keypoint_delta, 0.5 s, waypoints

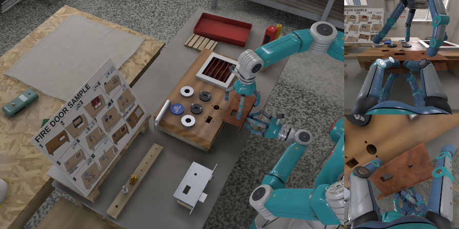R 271 1058 852, 0 100 -2, 97 -1 -24, 105, tips 0 -59 123, 92 0 112, 0 59 123, -94 0 111. L 303 1099 792, -87 1 49, 34 -71 62, 14, tips 0 14 120, 14 0 120, 0 -14 121, -13 0 121. Base. Camera 1229, -1 80 60, 100 1 0

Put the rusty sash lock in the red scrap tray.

R499541499496500500505499500t500500500i504500496m500500500r497500497 L500500500495508491505488509t500474479i465500468m499536466r537500465 B500500500
